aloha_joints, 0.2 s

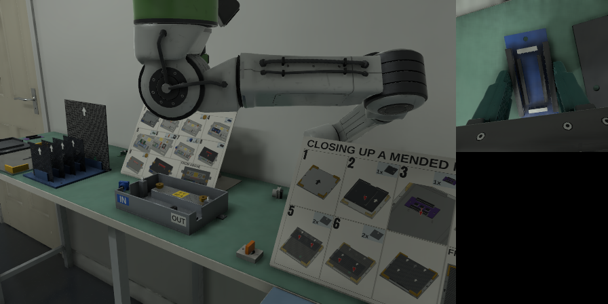R joints 35 94 -118 102 -110 47 51, 815 115 17, 31 15 -94, 44 -90 0, 54. Torso joints 444. Base. Camera 134 -587 452, 43 85 -29, 89 -45 1
[0.604, 1.645, -2.067, 1.773, -1.912, 0.819, 0.890, 0.57, 0.444, 0.000, 0.000, 0.000]

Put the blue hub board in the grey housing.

[0.603, 1.644, -2.067, 1.771, -1.911, 0.819, 0.889, 0.44, 0.444, 0.000, 0.000, 0.000]
